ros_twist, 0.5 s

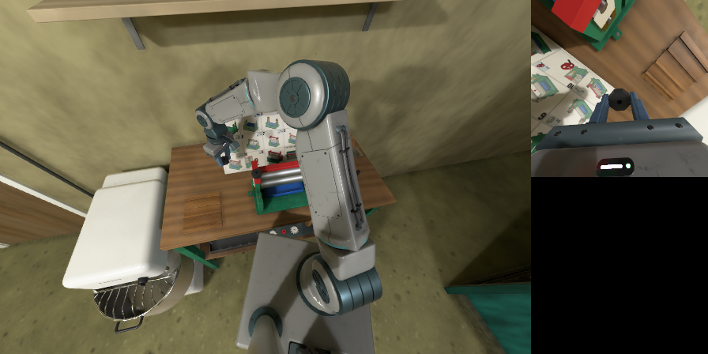R 413 422 165, 1 1 -100, -93 37 0, 36. Base. Head 11 56. Camera -7 164 734, 54 11 -83, 20 -98 0

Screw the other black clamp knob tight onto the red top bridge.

twist: {linear: {x: 0.070, y: -0.254, z: 0.107}, angular: {x: -0.02, y: 0.00, z: 0.75}}
gripper: {position: 0.000}
cmd_vel: {linear: {x: 0.000, y: 0.000}, angular: {z: 0.000}}
head: {pan: 0.00, tilt: 0.00}
